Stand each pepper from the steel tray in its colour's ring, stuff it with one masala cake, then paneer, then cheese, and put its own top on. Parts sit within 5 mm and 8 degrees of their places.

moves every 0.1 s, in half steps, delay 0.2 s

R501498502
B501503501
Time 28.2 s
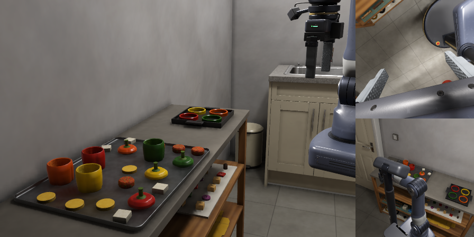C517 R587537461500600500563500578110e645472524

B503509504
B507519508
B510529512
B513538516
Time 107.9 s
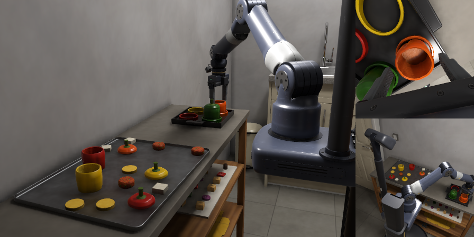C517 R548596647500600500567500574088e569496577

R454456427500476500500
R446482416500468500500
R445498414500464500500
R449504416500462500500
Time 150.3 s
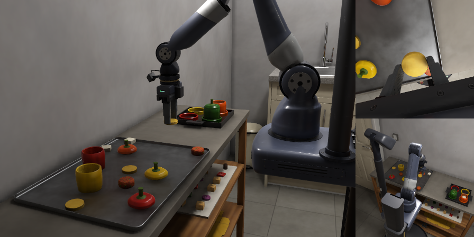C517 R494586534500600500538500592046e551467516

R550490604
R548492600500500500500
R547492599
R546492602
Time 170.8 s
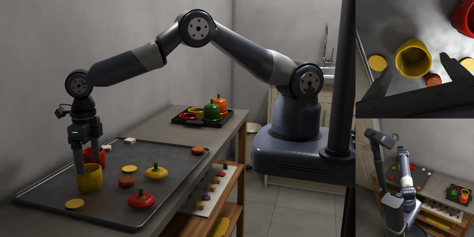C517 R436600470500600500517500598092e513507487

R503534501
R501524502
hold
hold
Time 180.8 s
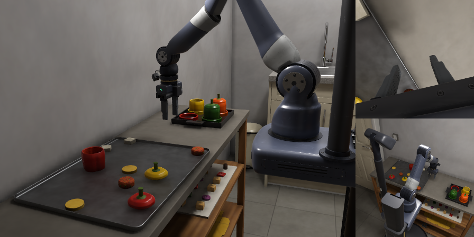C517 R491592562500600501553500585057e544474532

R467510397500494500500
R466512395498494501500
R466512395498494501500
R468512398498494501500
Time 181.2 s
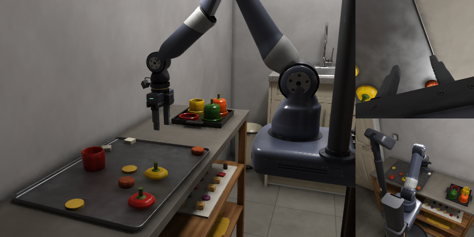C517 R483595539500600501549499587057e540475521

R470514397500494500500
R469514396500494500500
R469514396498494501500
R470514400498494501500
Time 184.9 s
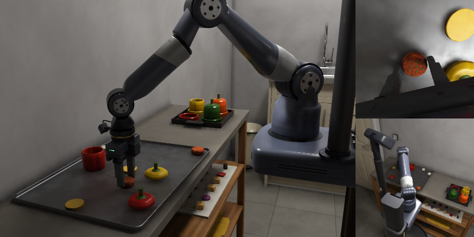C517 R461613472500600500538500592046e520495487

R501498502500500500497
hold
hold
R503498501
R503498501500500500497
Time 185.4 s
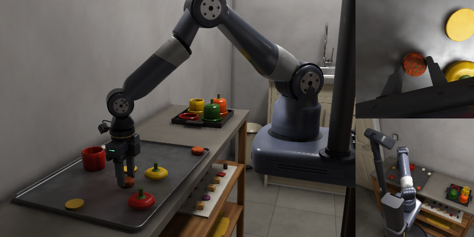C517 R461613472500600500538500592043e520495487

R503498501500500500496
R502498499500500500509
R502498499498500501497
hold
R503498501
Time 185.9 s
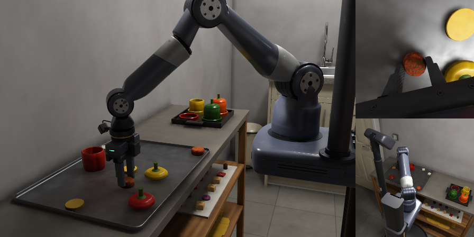C517 R461613472500600500538500592041e520495487

R503498501500500500496
R503498501500500500509
R503498501500500500497
R503498501500500500509
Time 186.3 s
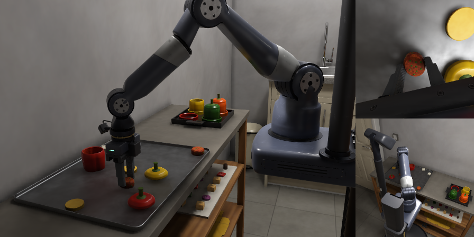C517 R461613472500600500538500592039e520495487

hold
R501498502500500500509
hold
R501488502
R503470501
R507454514
R516444542
R524444568
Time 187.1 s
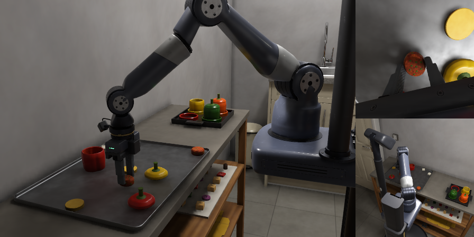C517 R461611472500600500538500592039e521493487

R530456585
R534468598
R534474602
R535480599
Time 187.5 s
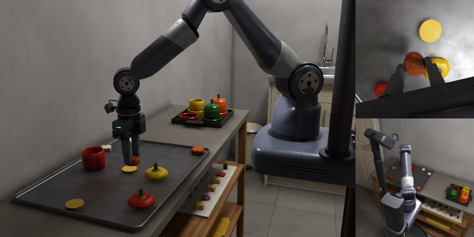C517 R465600485500600500538500592039e528484495

R536482601
R534484602
R533484600
R533486600
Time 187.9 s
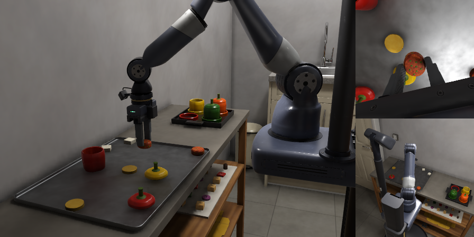C517 R473595507500600500538500592039e534477506

R534488602
R533490600
R534490602
R534490602
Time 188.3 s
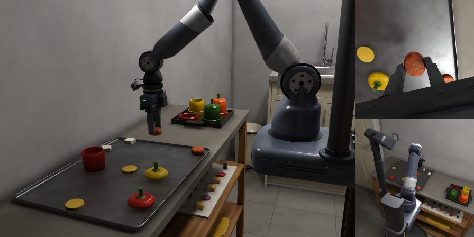C517 R480592529500600500538500592039e539474516

R534490602
R533492600
R534492602
R535494599
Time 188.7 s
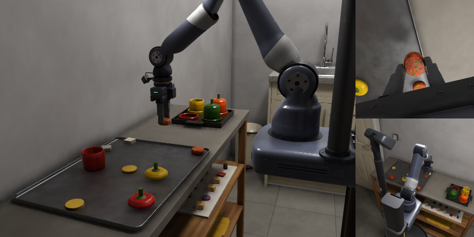C517 R487591551500600500538500592039e544473526

R535494599
R533494600
R533494600
R533496600
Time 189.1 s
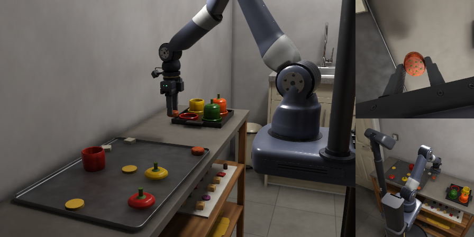C517 R495589573500600500538500592039e547475537

R534496602
R534498602
R533498600
R533498600
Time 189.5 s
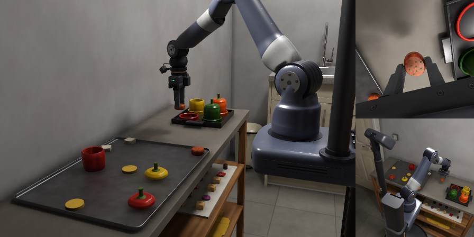C517 R502589596500600500538500592039e550479548

R533498600
R533500600
R534500598501500502500
R534502598
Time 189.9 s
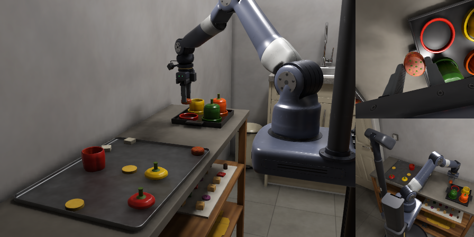C517 R509589618500600500538500592039e552486559

R534504602
R533506600
R532508594
R525512574
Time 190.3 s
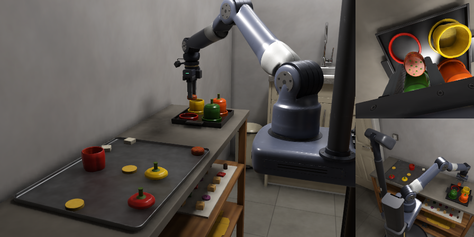C517 R516589640500600500538500592039e555497572

R517516551
R508512526
R504506509
hold
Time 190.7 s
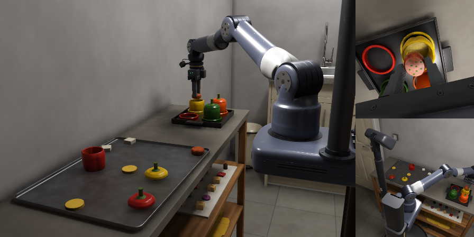C517 R522592657500600500538500592039e556512582

hold
hold
hold
hold
R499496496
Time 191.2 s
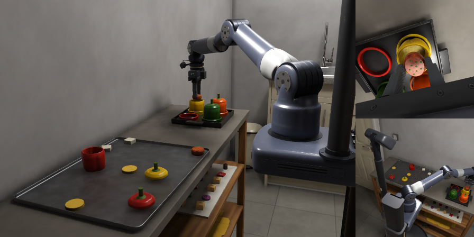C517 R522594658500600500538500592039e556514583

hold
R499498496
hold
hold
R502508499
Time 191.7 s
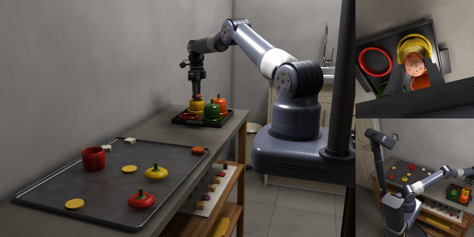C517 R522593658500600500538500592039e556514583

R502518499
R502522499
R502516499500500500515
R502508499
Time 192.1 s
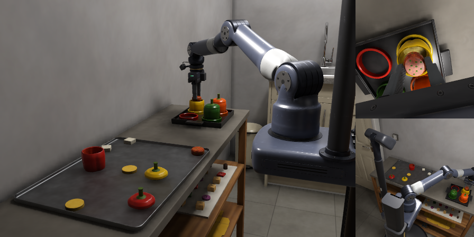C517 R522596658500600500538500592039e556515583

hold
hold
hold
hold
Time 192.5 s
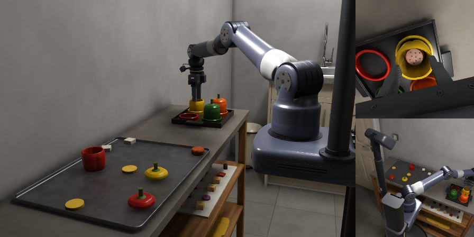C517 R522598658500600500538500592054e556516583

R498482494
R493468486500498500494
R474466457500490500500
R453476430500482500500
R441486415500474500500
R437494410500468500500
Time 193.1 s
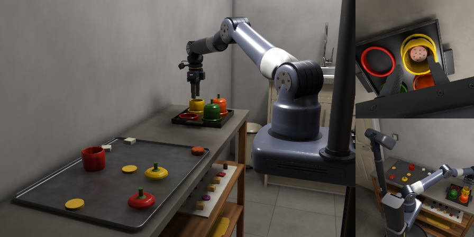C517 R520593654500600500535500594048e555511580

R441500415500466500500
R442502416500464500500
R444504420500462500500
R448504422498464501500
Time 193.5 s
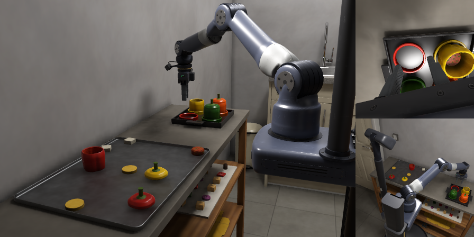C517 R506592636500600500514500599048e549500570

R450506425498464501500
R450508428500464500500
R450508428500464500500
R450508428498464501500
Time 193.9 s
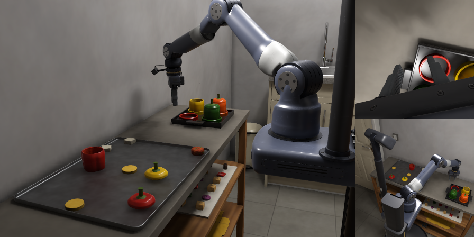C517 R494593619500600500485500599048e543495562

R452510428498464501500
R452512428501464502500
R450512428501464502500
R448512426500464500500
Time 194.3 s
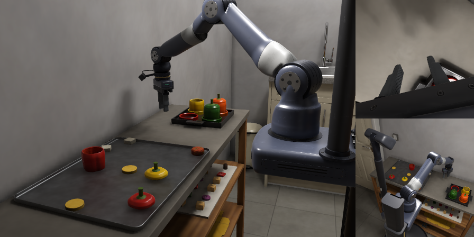C517 R482596603500600500459500591048e537494554

R449514423500464500500
R449516423498464501500
R444520420498464501500
R440522417500464500500
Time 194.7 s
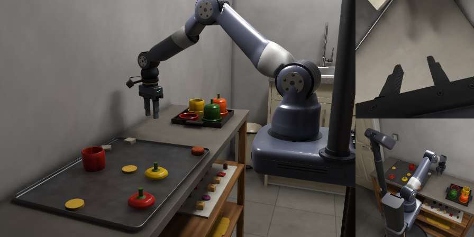C517 R470599587500600501435500576048e530494546

R443526418500468500500
R448528422498472501500
R463528445498482501500
R478526467
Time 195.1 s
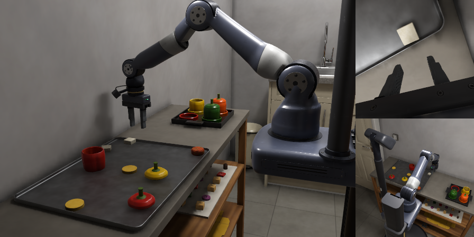C517 R457604569501600500417500556048e522499538

R491516487501498502500
hold
hold
hold
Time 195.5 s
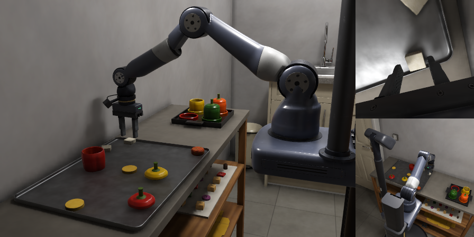C517 R451610560500600500413500549048e517504534

hold
hold
R504498502
hold
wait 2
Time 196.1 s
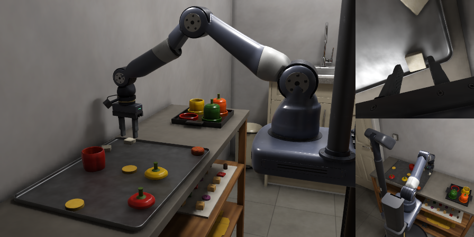C517 R451610561500600500413500549048e518504534

R502506503500498500500
R501514504
R501516504500498500500
R501514502
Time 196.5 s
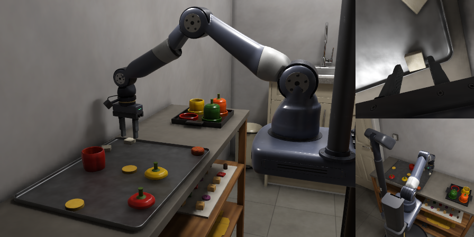C517 R452611561500600500413500548048e517504535

hold
R502502499
R502498499500500500497
hold
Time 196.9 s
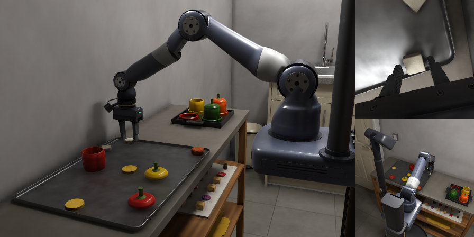C517 R451614561500600500412500548048e516506535

R503498501500500500497
hold
R503500501500500500497
hold
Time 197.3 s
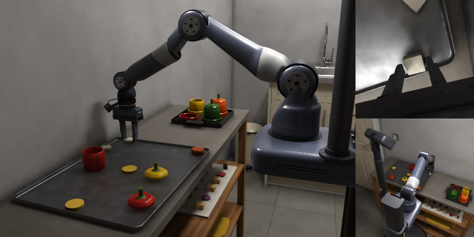C517 R451614561500600500412500548042e516506535

R501498502500500500497
hold
R502498499498500501497
hold
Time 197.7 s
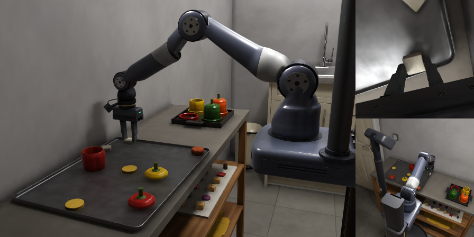C517 R451614562500600500412500548036e516506535

R503498501500500500497
hold
R502500499500500500497
hold
R502498499500500500497
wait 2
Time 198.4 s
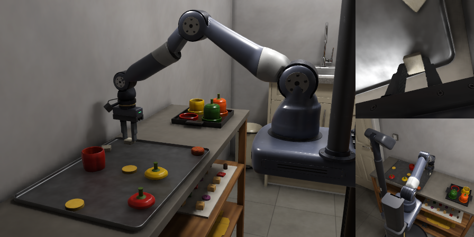C517 R451614561500600500412500548033e516506535

R503480501
R505460504
R517442522501506502500
R533434543500514500500
R550442565500522500500
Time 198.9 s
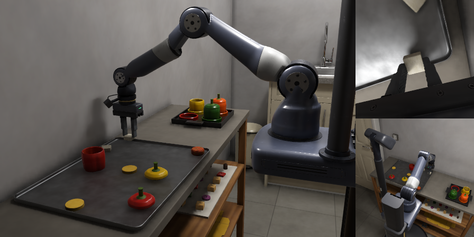C517 R452608562500600500412500548033e518504535

R558456579500528500500
R564468585500532500500
R564474585500536500500
R563478583500538500500
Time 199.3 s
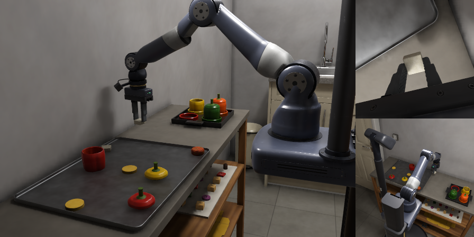C517 R463597577500600500422500563033e526495540

R560482580500536500500
R559484578500536500500
R558486577500538500500
R557488575502538499500
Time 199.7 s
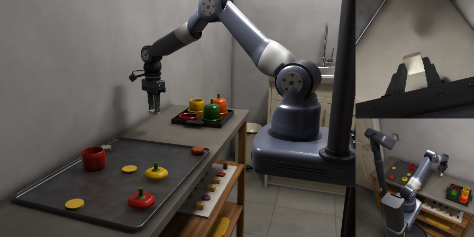C517 R476593595499600500442500582033e534492548

R555492572502536499500
R556494573500536500500
R556492573500536500500
R557492575500536500500
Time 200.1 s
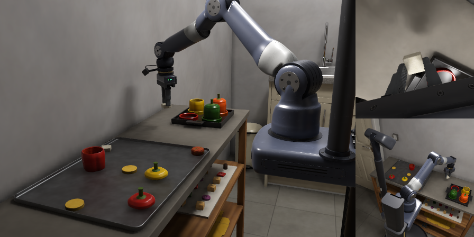C517 R488591611500600500468500595033e540492556

R555494576500536500500
R559498578500536500500
R562498582502536499500
R565500587502536499500
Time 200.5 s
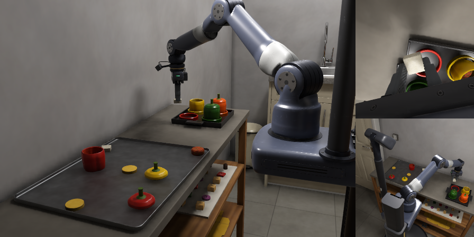C517 R500590628499600500495500600033e546495565

R565502587500534500500
R563506583500530500500
R558512577502526499500
R541518554502516499500
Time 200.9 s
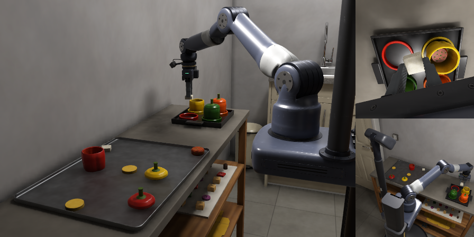C517 R514590647500600499522501598033e552503575

R525520534
R511512512
hold
hold
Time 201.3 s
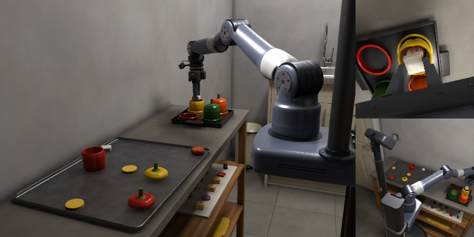C517 R522595658500600500532500595033e556514583

hold
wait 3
R499496496
hold
R501498497
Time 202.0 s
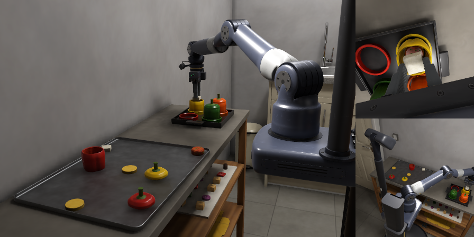C517 R522595658500600500531500595033e556515583

hold
hold
R502500499
R502506499
